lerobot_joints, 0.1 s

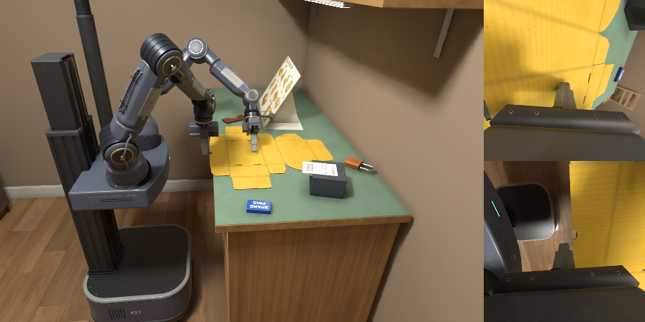R joints -18 33 21 117 -36 52 -25, 336 -24 25, 0 0 -100, 100 0 0, 0. L joints 1 50 14 84 14 45 -2, 540 -6 16, 0 -65 -76, -1 -76 65, 0. Torso joints 426. Base. Camera 356 -1161 626, 10 86 -50, 99 -10 2
{"right_j1.pos": -18.4, "right_j2.pos": 32.8, "right_j3.pos": 21.4, "right_j4.pos": 116.9, "right_j5.pos": -35.5, "right_j6.pos": 51.6, "right_j7.pos": -24.7, "right_grip.pos": 0, "left_j1.pos": 0.5, "left_j2.pos": 50.2, "left_j3.pos": 13.8, "left_j4.pos": 83.8, "left_j5.pos": 13.6, "left_j6.pos": 44.8, "left_j7.pos": -1.7, "left_grip.pos": 0, "t1.pos": 425.5, "forward.pos": 0.0, "left.pos": 0.0, "turn_left.pos": 0.0}

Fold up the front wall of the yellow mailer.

{"right_j1.pos": -18.3, "right_j2.pos": 32.6, "right_j3.pos": 21.5, "right_j4.pos": 116.8, "right_j5.pos": -35.4, "right_j6.pos": 51.8, "right_j7.pos": -25.0, "right_grip.pos": 0, "left_j1.pos": 0.3, "left_j2.pos": 50.7, "left_j3.pos": 13.4, "left_j4.pos": 83.7, "left_j5.pos": 13.2, "left_j6.pos": 44.4, "left_j7.pos": -1.5, "left_grip.pos": 0, "t1.pos": 424.9, "forward.pos": 0.2, "left.pos": 0.2, "turn_left.pos": 0.0}
